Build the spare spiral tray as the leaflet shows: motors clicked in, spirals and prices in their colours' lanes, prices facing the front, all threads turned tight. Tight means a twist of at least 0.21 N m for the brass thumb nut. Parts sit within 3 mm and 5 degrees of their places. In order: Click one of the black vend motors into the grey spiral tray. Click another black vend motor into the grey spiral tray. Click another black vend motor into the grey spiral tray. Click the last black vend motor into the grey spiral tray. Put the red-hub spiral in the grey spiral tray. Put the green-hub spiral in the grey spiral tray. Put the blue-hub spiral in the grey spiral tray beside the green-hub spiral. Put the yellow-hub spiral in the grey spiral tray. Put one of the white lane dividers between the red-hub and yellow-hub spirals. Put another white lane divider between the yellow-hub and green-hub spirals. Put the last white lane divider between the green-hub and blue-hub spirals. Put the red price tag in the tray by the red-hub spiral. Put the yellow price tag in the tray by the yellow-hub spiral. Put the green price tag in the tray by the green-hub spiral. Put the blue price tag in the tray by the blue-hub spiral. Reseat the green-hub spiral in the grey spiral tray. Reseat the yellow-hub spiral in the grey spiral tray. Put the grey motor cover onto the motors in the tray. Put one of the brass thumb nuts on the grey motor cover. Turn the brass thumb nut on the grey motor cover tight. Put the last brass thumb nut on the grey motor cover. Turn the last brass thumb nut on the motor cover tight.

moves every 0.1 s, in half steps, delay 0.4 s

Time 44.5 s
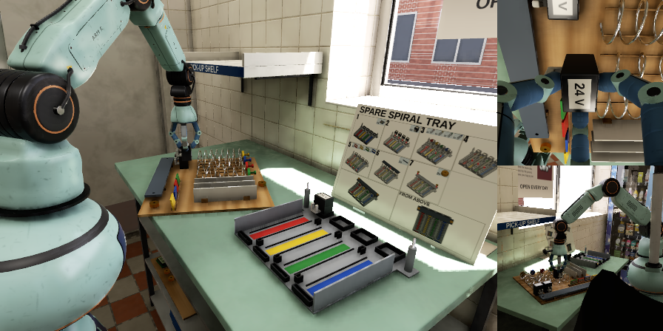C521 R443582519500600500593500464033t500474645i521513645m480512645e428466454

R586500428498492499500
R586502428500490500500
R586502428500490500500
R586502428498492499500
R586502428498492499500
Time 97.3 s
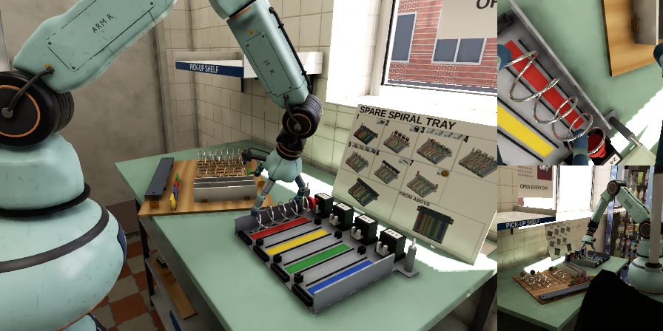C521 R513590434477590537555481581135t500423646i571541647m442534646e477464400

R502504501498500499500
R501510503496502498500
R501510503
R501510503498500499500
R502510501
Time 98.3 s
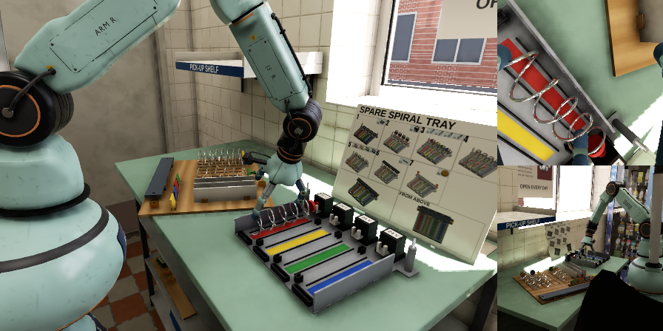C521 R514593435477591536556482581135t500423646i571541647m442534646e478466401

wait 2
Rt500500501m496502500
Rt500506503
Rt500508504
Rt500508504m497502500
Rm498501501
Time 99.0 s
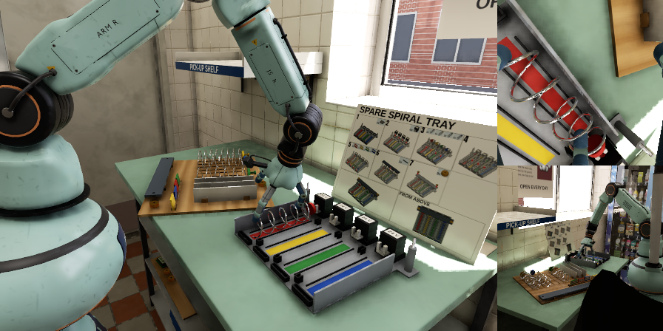C521 R514595435477591536556482581135t500423646i571541647m442534646e479467401

Rt500501501
Rt500495498m498501500
Rt500489496m499500500
Rt500485493
Rt500489495
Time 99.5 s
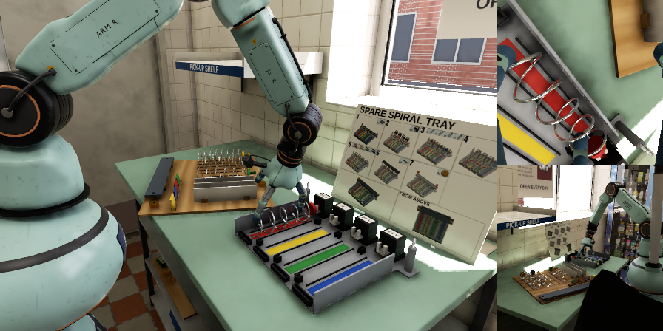C521 R514595435477591536556482581137t500426649i571541647m437538646e479467401

Rt500496498
Rt500502502
Rt500504502
Rt500504502
Rm500499500
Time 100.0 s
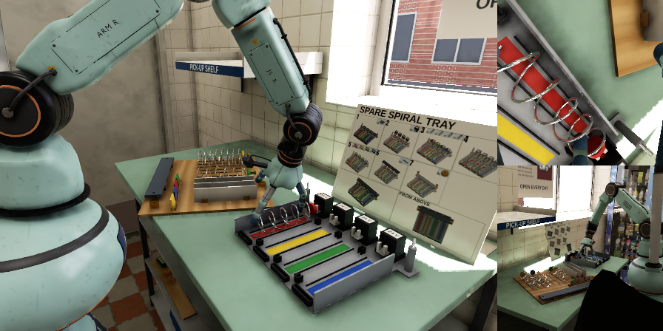C521 R514595435478591536556482581142t500412643i571541647m435538646e479467401

R498500499
R496500498
R496500498
R496500498
hold
R501498498
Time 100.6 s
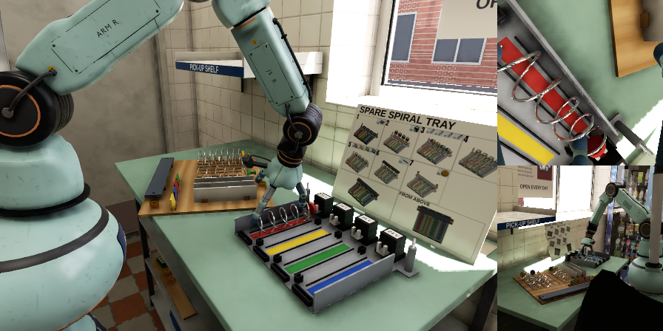C521 R514595435478591536556482581142t500415645i571541647m435537646e479467401

R505492498
R507486495
R506480492
R504478491
R503480493
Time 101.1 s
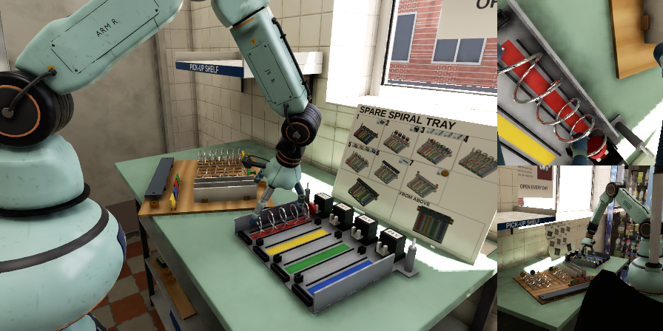C521 R513595434478591536556482581142t500416645i571541647m435537646e479467401

R503486495
hold
hold
hold
R497490501498500499500t500503501m494504500
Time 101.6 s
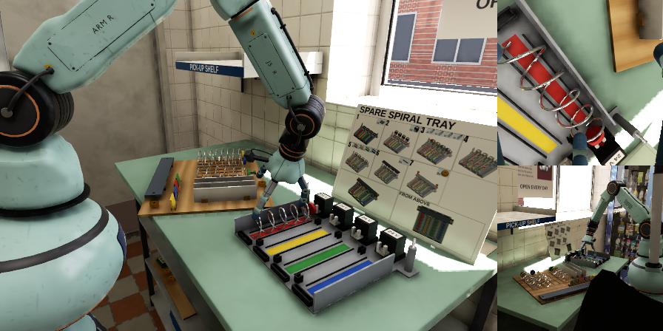C521 R515591433478591536556481581142t500416645i571541647m435537646e477464400

R496480503495500497500
R495482506488500492500t500502501
R493492510483500490500
R492502512479500488500
R491506514480498486500
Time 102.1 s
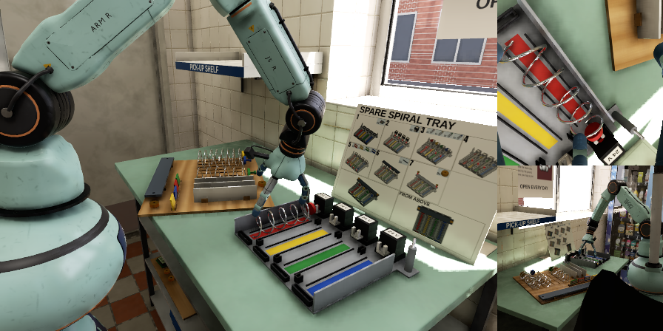C521 R515588432478591535556482581142t500417646i571541647m432539646e476463399

R491510514482498487500
R492514512484500488500
R496518509488500492500
R496522505493500497500
R498516504496500498500
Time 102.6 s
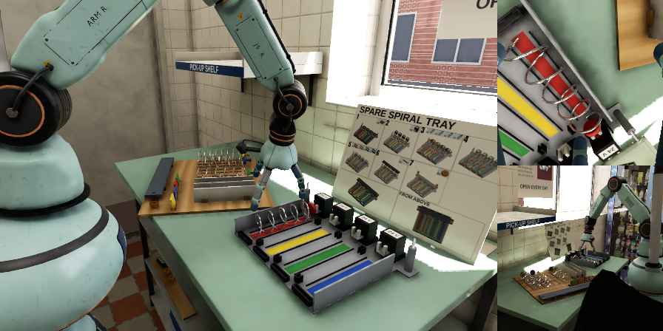C521 R513587434487597521554489584142t500418646i571541647m429541646e470458405

hold
hold
hold
R500502500498500499500
R500506500496500498500
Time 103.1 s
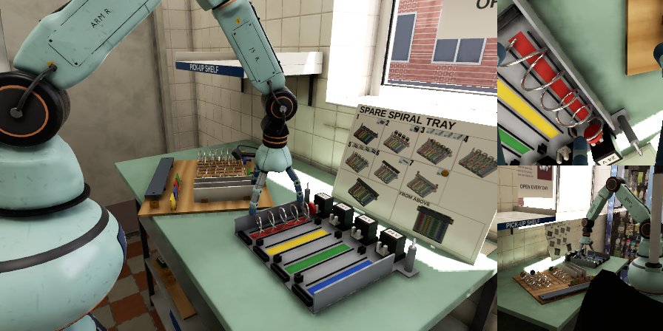C521 R512592436493599512553493585142t500418646i571541647m429541646e469459409

R499510502497500496500
R499512502
R499512502
R499512502
R500512500498500499500
R500512500
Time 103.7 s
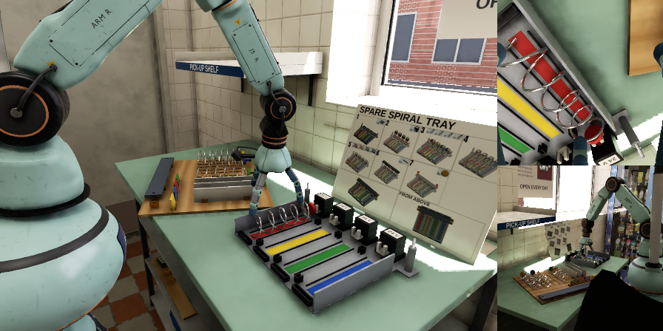C521 R512593436495599510553494585142t500418646i571541647m429541646e469459410

R499512502
R499510502
R500506500
hold
hold
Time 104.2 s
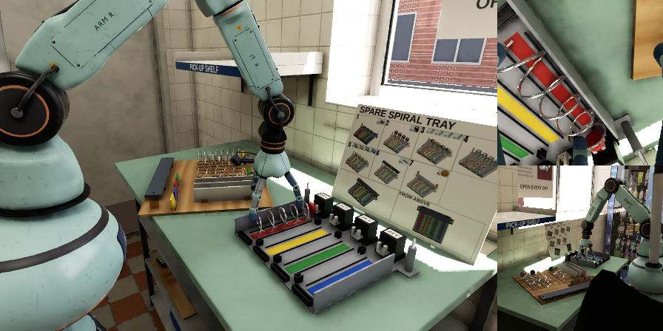C521 R512596436496599510553494585142t500418646i571541647m429541646e471461411

R500500500t500502500m502499500
Rt500499499
hold
Rt500500499m502499500
Rm503498500
Rm503498500
Rt500503500m503498500
Rt500503501m504498501
Rt500504501m504497501
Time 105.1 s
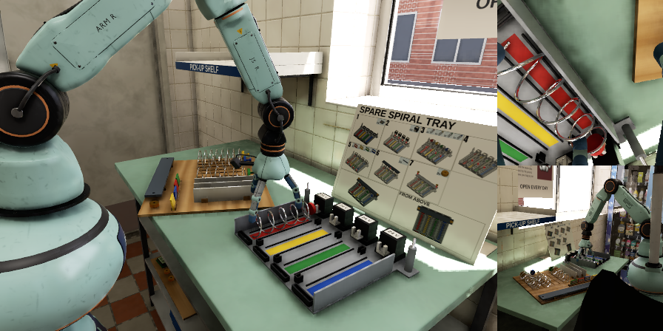C521 R512598437496599510553494585142t500418646i571541647m432539647e471462412

Rt500504501m504498500
Rm503498500
Rt500502500m503498500
Rt500501499m503497500
Rt500500499
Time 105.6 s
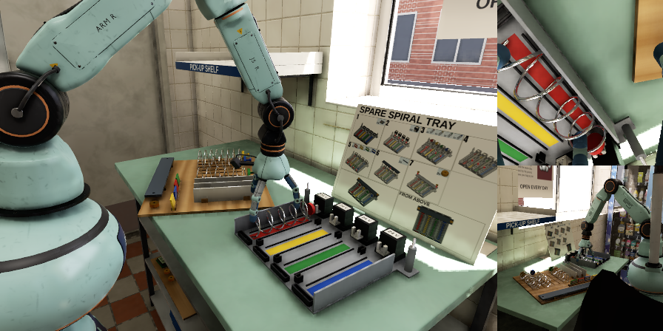C521 R512598437496599510553494585139t500422646i571541647m437536647e471462412

hold
Rt500503500
hold
hold
hold
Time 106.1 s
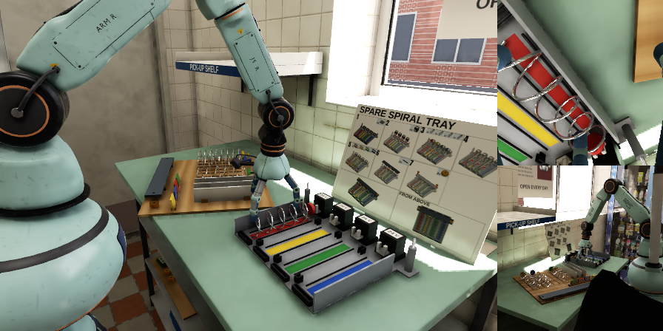C521 R512598437495599510553494585137t500423645i571541647m439536646e471462412

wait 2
R500488500
R500474500502500501500
R501464498507498503500
R503460495512498508500
R503466493515498510500
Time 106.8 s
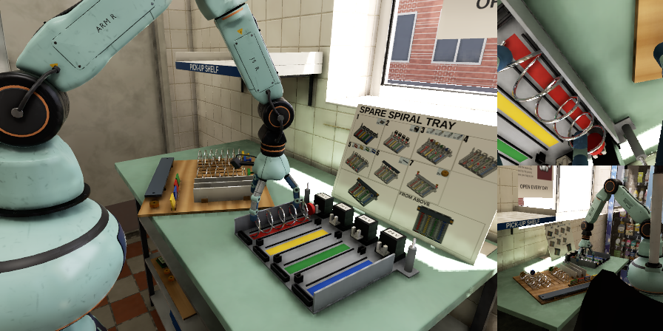C521 R512597437495599510553494585136t500424645i571541647m439536646e471462412

R503476490515498510500
R503484490515498510500
R503492493515500510500
R503506495513500506500
R501514498507500503500
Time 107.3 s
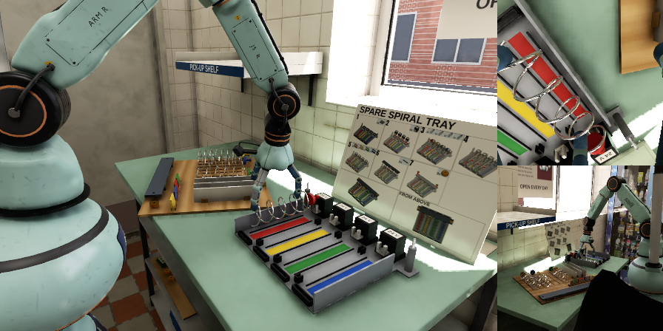C521 R512589436489598519552489585136t500424645i571541647m439536646e469458407

R500512500
hold
hold
hold
R500502500
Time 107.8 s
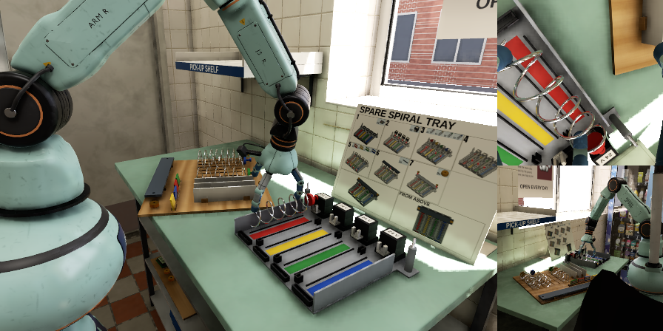C521 R513588435484595528552484584136t500424645i571541647m439536646e472460403

R501506498501500498500
R501510498
R501512498501502498500
R502512501501502498500
R502512501
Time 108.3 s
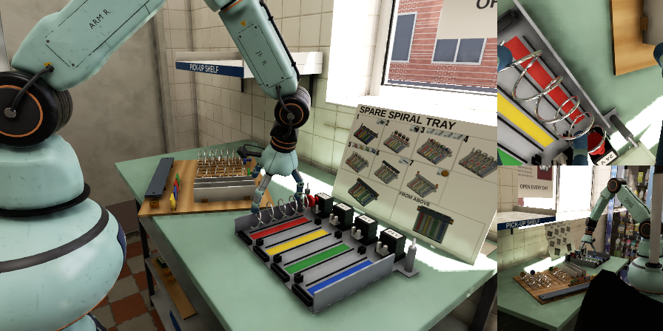C521 R513589435483594528553484584136t500424645i571541647m439536646e473460403

R502510501
R502510501
R502510501
R500512500
R500512500
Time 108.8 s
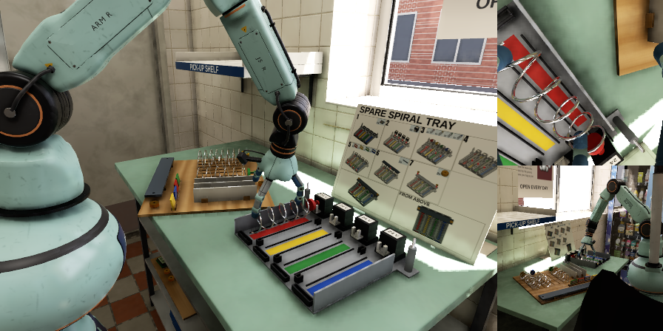C521 R513593435485594529553483583136t500424645i571541647m439536646e474462403

R500508500
hold
R500500500
hold
hold
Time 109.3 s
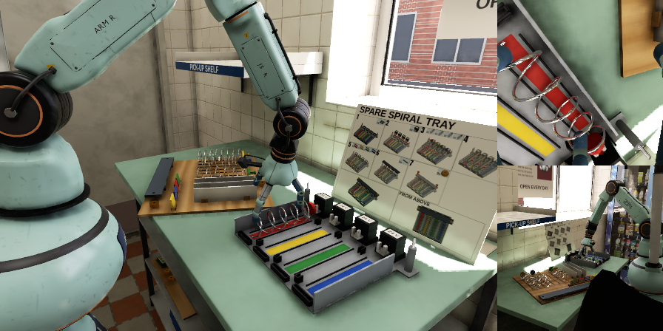C521 R513595435485594529553483583136t500424645i571541647m439536646e476464404

Rt500503503m497502500
Rt500507504m498501501
Rt500508504
Rt500508503m499500501
Rt500504502
Rt500500501
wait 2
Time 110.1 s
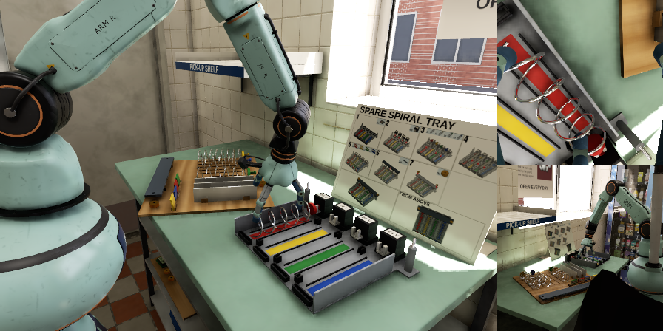C521 R513596435485594529553483583136t500428648i571541647m436538646e476464404

R502502501t500486494m501499499
Rt500483492
Rt500483492
Rt500495498
Rt500504503m499501500
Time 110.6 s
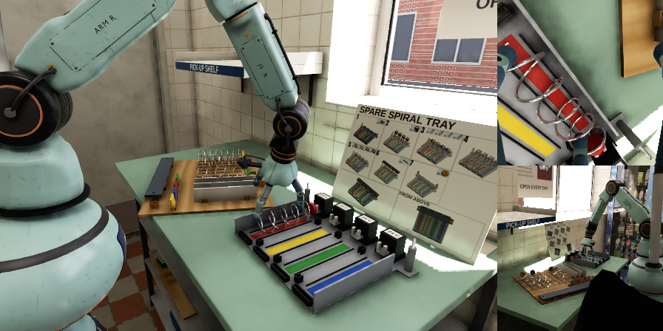C521 R513596435485594529553483583138t500427649i571541647m435538647e476464404

Rt500507505m498501501
Rt500506504
R498500499
Rt500502501
hold
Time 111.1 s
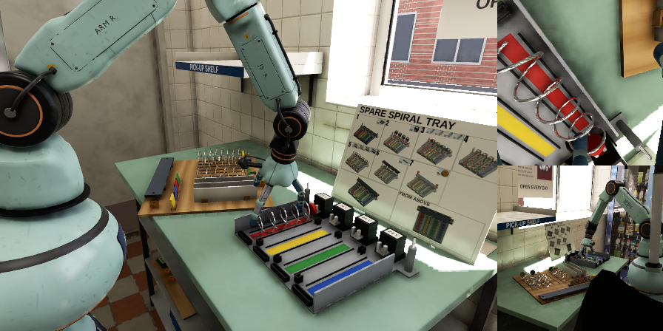C521 R514596435485594529553483583142t500413643i571541647m435538646e476464404

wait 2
R504494500
R508490497
R507484495
R505478494
R504478495
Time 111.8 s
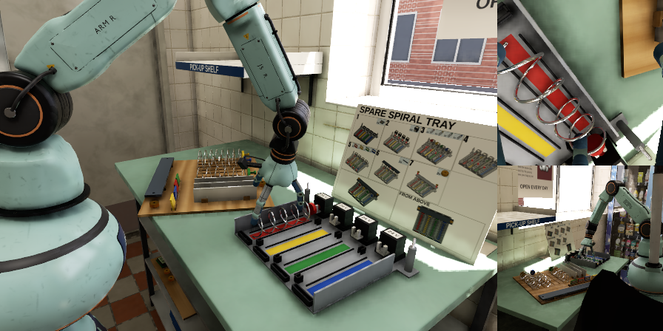C521 R513596435485594529553483583142t500418646i571541647m434539647e476464404

R506484496
R504490497
hold
R500500500
hold
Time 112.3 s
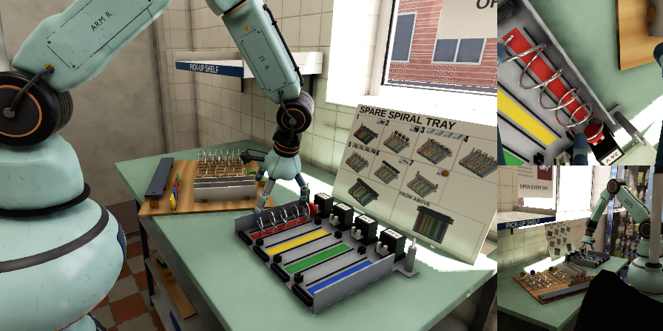C521 R515591433485594529553483583142t500418646i571541647m434539647e474462403

R499498502t500506500i495497500m503498500
R497488505t500513500i490494500
R494478513500502500500m503498500
R484478530498504499500t500503500i497498500m503498500
R475482548498506499500t500500499i498499500
R467490560496508500500t500499500
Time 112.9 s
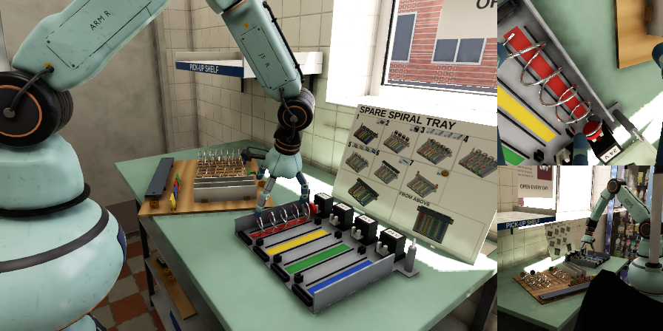C521 R515590433485594529553483583139t500421647i568539647m435538647e474461402

R465496568496510500500t500502500
R458500578496512500500t500510502i487492502m514492502
R454500587496512500500t500502500i500499500m501500500
R451500592496512500500t500512501i485491501m515491501
R451500592496514500500t500496499i506504498m494503498
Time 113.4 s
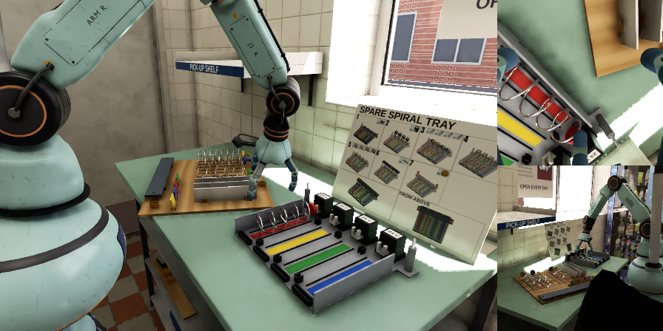C521 R509585445487595527557485580125t500429646i561535647m439535647e468457407

R452500595496514498500
R451500594496514498500
R451500594496514500500m495503499
R451500594496514500500
R451502594496512498500i501500500
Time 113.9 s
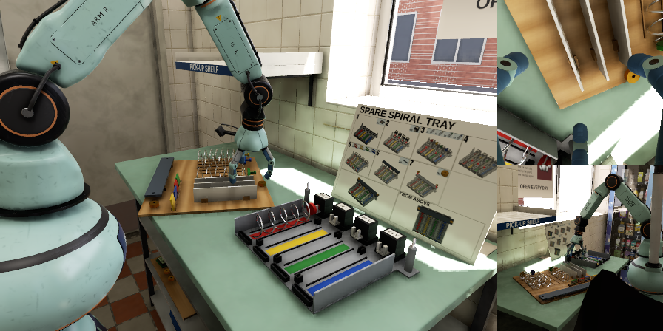C521 R497585468491597524567488573108t500436647i553531648m447530648e461456419

R451500592496512498500
R456500583496512498500
R461504572498512499500
R469510560498510499500
R475516552498508499500
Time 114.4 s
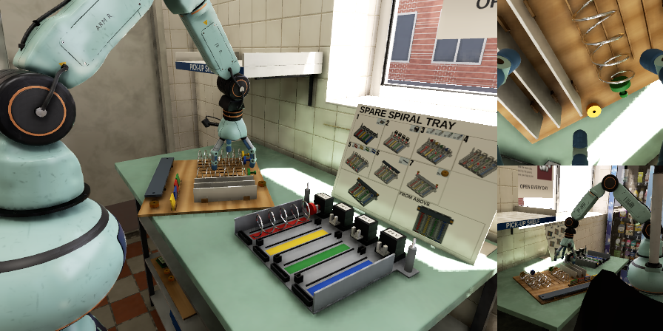C521 R483586493495598520575490565123t500431647i560535646m440535647e452459433

R484520534
R491522518
R497516507
hold
hold
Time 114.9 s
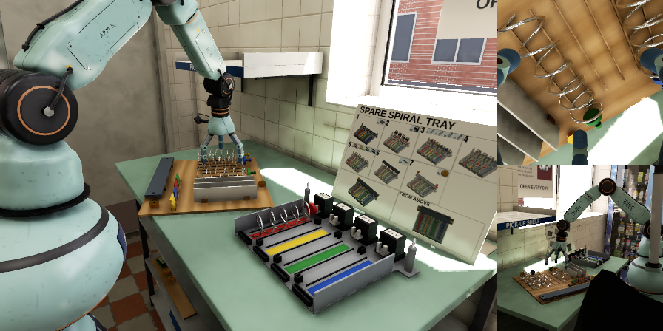C521 R474588510498598517581491558123t500431647i561535646m440535647e446465444

hold
R499500502498502499500
R500504504494502499500
R500508504492502498500
R500512504494500499500
R500510504496500498500
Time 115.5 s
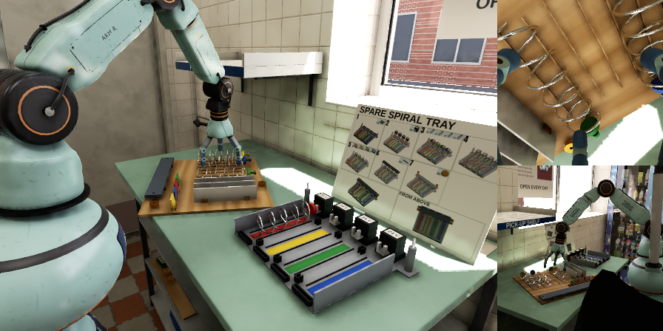C521 R473591512498598518581491558123t500431647i560535646m440535647e446467446

R499510502496500498500
R499512502496500498500
R499512502
R499512502
R499510502
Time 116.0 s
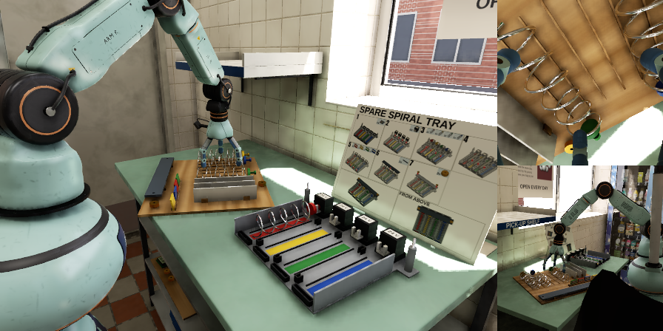C521 R474593513500599512581493558123t500431647i560535646m440535647e446470449

R499510502
R499508502
hold
hold
hold
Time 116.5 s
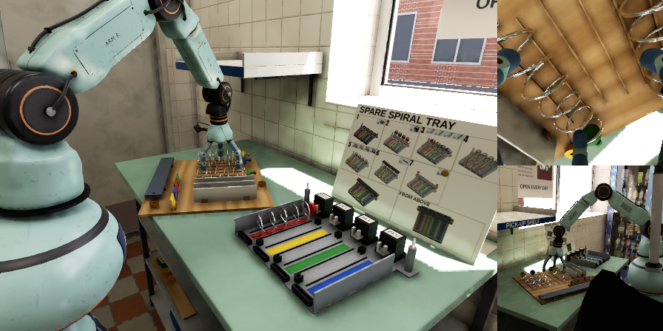C521 R473596513500599511581493558123t500431647i560535646m440535647e446473451

Rt500511501m510494501
hold
Rt500511501m510494501
Rt500509500m509495500
Rt500510500m512493500
Rt500512500
Rt500514500
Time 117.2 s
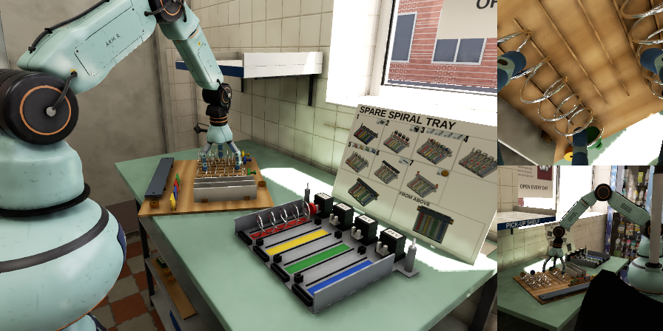C521 R473597514500599511581493558117t500436647i560535646m444532647e446473451

Rt500516500
Rt500516500m508490501
Rt500514499
hold
hold
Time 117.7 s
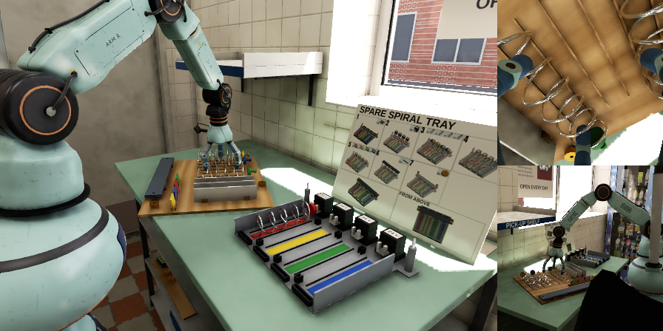C521 R473597514500599511581493558109t500442647i560535646m450534647e446473451

R500484500
R500468500
R495450496
R493438488
R501440465499498502500
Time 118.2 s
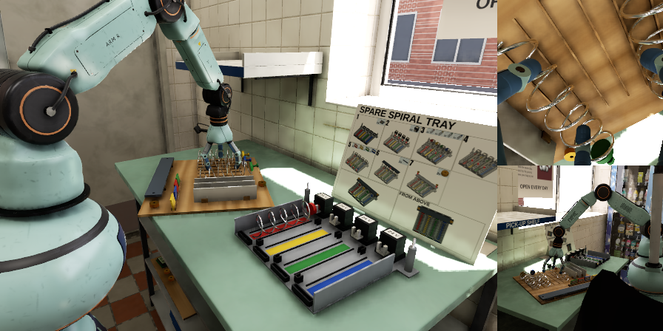C521 R473597514500599511581494558104t500450648i560535646m450533647e446473451

R514452443501496503500
R531468431504492502500
R541482424504492502500
R548492419503492504500
R550496415504490502500
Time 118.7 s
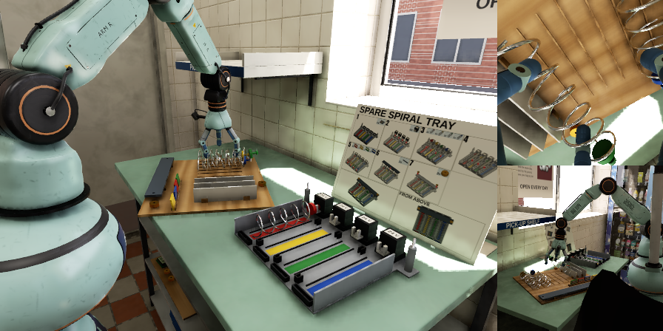C521 R473583508499599511581494559104t500450648i560535646m450533647e444464445

R552498410504490502500
R557498405504490502500
R557498405504490502500
R557496405502490501500
R557496405502490501500
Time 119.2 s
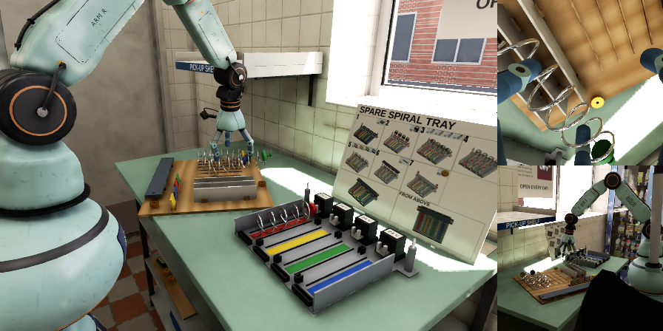C521 R485579487496599516576493565104t500450648i561535646m450533647e449455431

R557498405504488502500
R557498405504490502500
R556498407504490502500
R556498407504490500500
R557498405504490500500
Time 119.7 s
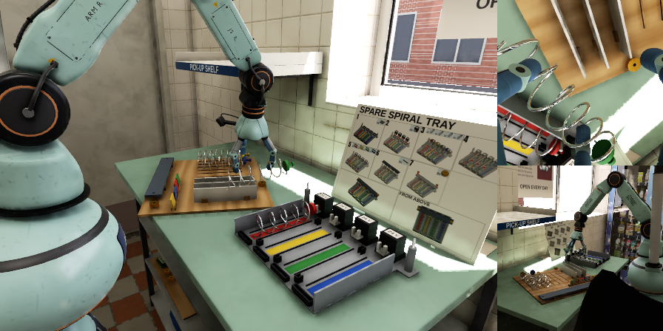C521 R499579464492598519570492571104t500450648i561535646m450533647e457452418

R555496404504490500500
R555496404504490502500
R557500405504490502500
R556506407504490500500
R553514412504490500500
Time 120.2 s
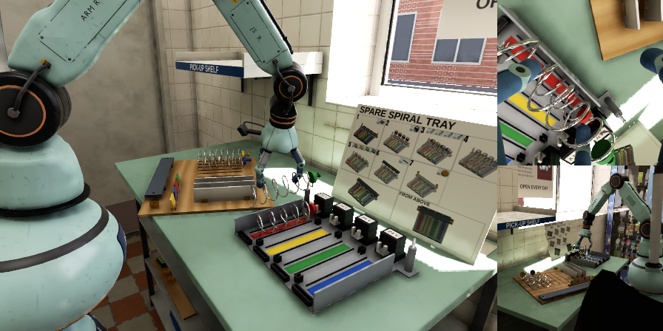C521 R516578436488597523562489577104t500450648i561535646m450533647e465454405

R548524419504492500500
R537536438503494499500
R525542457501496498500
R513538477500498500500
R506528492
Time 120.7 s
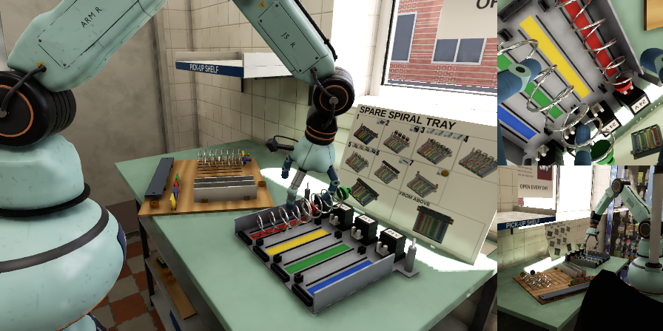C521 R529579414485595527556486582104t500450648i561535646m450533647e475460392

R501516498
R500506500
hold
hold
R500502500501500503500
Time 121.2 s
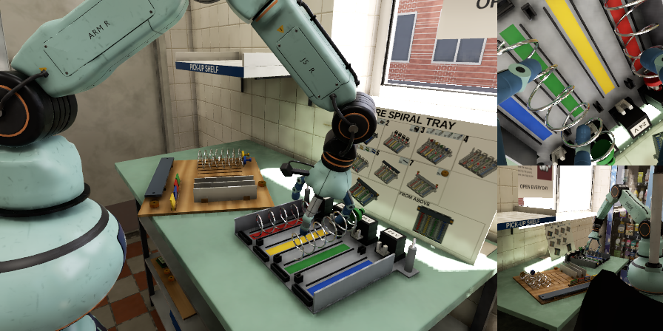C521 R536589403483595528553485584104t500450648i560535646m450533647e483469386

R499504497502500505500
R500506496502500510500
R500508496503502512500
R499510497505502513500
R497510496505502513500
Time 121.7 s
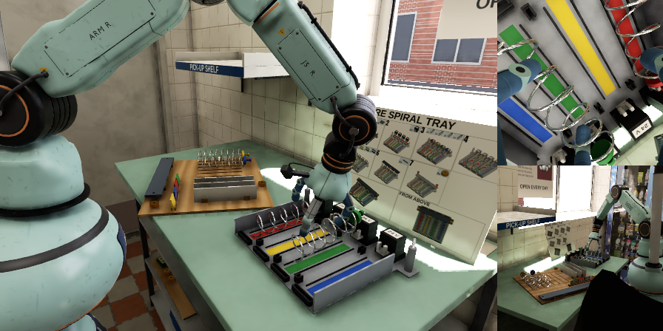C521 R535590403482594528553485584104t500450648i560535646m450533647e484470386

R499508497504502511500
R501504498501500507500
R501502498500500504500
hold
R500500500
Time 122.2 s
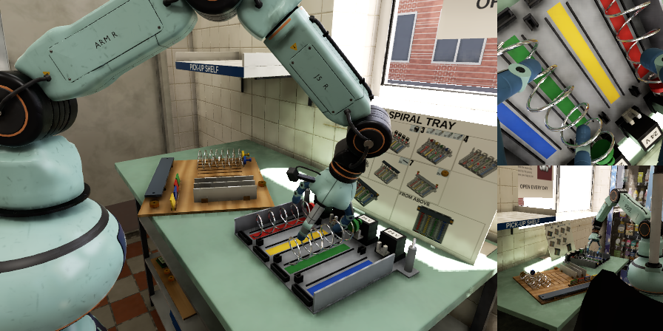C521 R535592402471591531556489582104t500450648i560535646m450533647e488477385

hold
hold
R500498500502500501500
R500500500505500503500
R502504501
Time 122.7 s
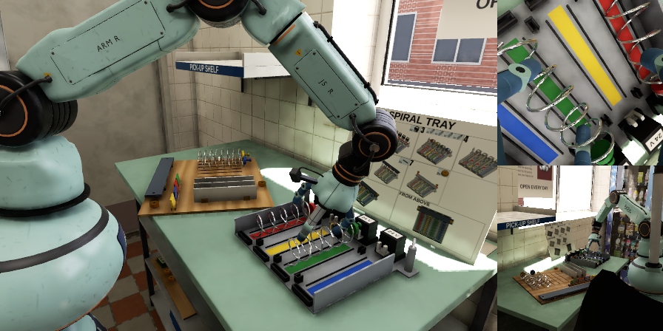C521 R535593402469590532556491582104t500450648i560535646m450533647e489479384

R502510501
R502512501
R502512501
R502510501
R500510500
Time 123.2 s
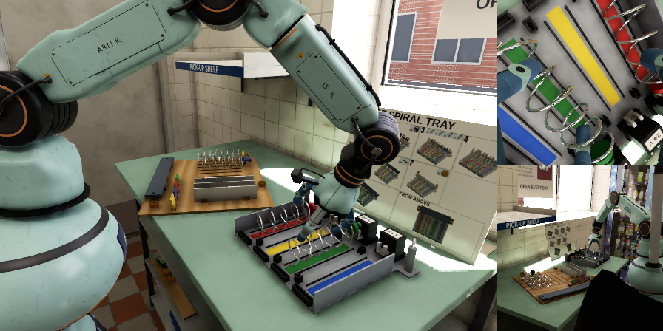C521 R535593402468588534556489582104t500450648i560535646m450533647e490480383

R500510500
R502508501
R502504501
hold
hold
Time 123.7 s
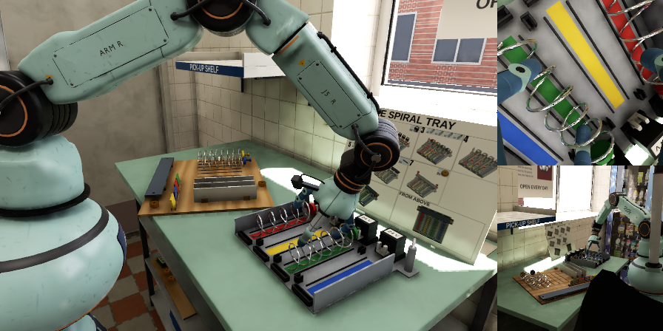C521 R535596403468588534556489582104t500450648i560535646m450533647e491483383

Rt500488498m494503500
Rt500485498m492504500
Rt500485497m490506498
Rt500493499m492504499
Rt500502501m494501500
Rt500506502
